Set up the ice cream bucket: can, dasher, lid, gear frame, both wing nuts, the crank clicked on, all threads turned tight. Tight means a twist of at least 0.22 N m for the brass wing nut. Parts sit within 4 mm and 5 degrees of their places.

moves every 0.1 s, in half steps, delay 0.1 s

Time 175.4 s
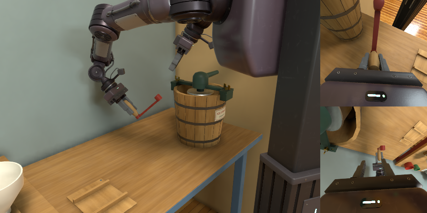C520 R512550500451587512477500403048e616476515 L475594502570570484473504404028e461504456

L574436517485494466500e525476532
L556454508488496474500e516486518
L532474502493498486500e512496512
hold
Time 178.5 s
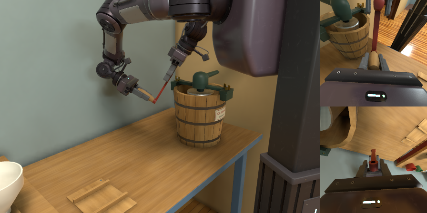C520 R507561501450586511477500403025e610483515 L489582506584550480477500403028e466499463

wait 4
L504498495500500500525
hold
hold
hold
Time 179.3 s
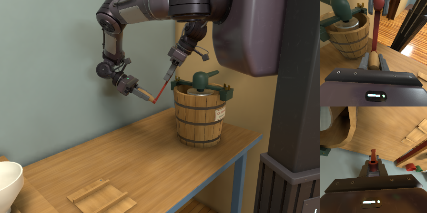C520 R507561501450586511477500403024e610483515 L489582506584550480477500403036e466499463

hold
hold
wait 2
R512478497
R523458498502498501500e520472500
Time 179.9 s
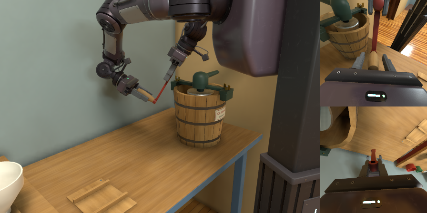C520 R507561501451586511477500403024e611482515 L489582505584550480477500403053e466499463

R527438504508484497500
R526424515517468492500 L504496495502500501500
R520420533528448487500 L501492494511506501500
R512424550534432483500 L500490491520512500500
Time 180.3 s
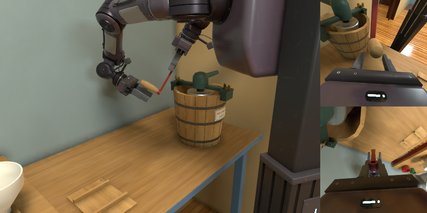C520 R512547504453588510495509401024e616470513 L489582505584550480476501403053e465498462

R508432559534426483500e501436478 L499486488524516500500
R510440564534426485500e498442477 L500484487527520499497
R514450569534428485500e497452479 L501480489533522500500
R519460573531428486500e491462481 L502478490538524500500
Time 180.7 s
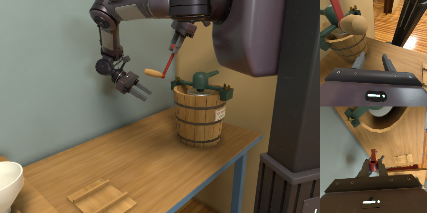C520 R514533518460591508551530419024e616457508 L488579503581554479463520409053e461493457

R521470574528428487500e487468481 L502476490544528501500
R524480575527430489500e482474481 L504474491552532502500
R529488575526430488500 L504470495558534503500
R531494574526430488500 L505470498564538505500
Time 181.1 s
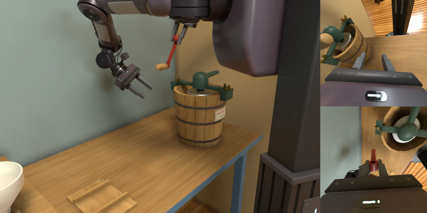C520 R517528532466594507584534459024e614451505 L488575502577561482447545428050e455488450

R535504572524428487500 L504472500567540512500
R539512571522426486500 L504472500568542514500
R543518569521424488500 L502476501567546518500
R546524566519424487500e471522506 L499484502564548523500
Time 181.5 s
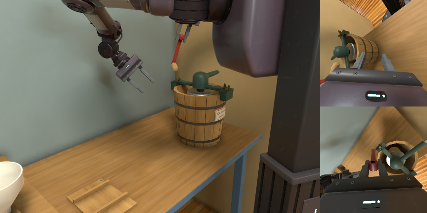C520 R526530551473596506594525523024e608449502 L488568503567574495426565485050e448482433

R550530563518422486500e473538516 L499494502558554527500e491496472
R554536559517420488500e477544520 L502500501552560531497
R561542553515420487500e484544519 L510506502544566534500
R567544545513418486500e487544518 L521508508539572534500
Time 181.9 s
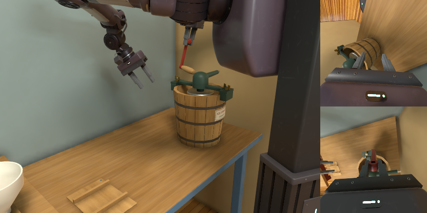C520 R536537565481598505566509575024e605457505 L488567503549587505421542544050e447479428

R572544536512416488500e493540519 L535510510535580534500
R576546527510414487500e505536518 L549508514529584531500e521490558
R583548517509412486500e514530518 L561506515524584529500
R586548505506410487500e525526518 L568508514520584527500
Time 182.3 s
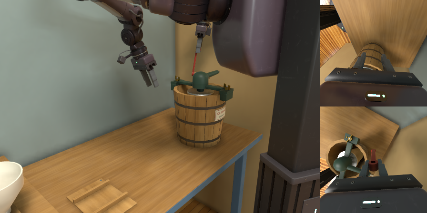C520 R552548573489599503507498600024e608463509 L496570506530595504458509590047e452475440

R590542491503410488500e541520517 L571504513518580524500
R590540478503412488500e549512514 L574504508515576520500
R577536472502422490500e540502508 L569504504512568517500
R560538471500436491500 L564506499508560515500
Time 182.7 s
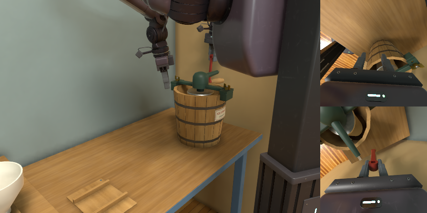C520 R571558572496600502443497582024e621464512 L512571509514599503517494598047e462469454

R535546477499460493500 L556504498507552512500
R512552484499482497500 L548504496507546510497
R498546490 L541504497506540507500
R497534492 L537504495504534506500
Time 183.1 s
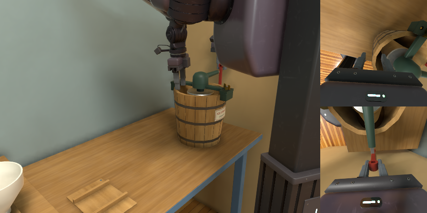C520 R577569567500600500424500565024e622467513 L524572509507600504554493584047e471467463

R498516495 L525502494503520504500
hold
hold
R500496496501500498500 L499498497500500500500
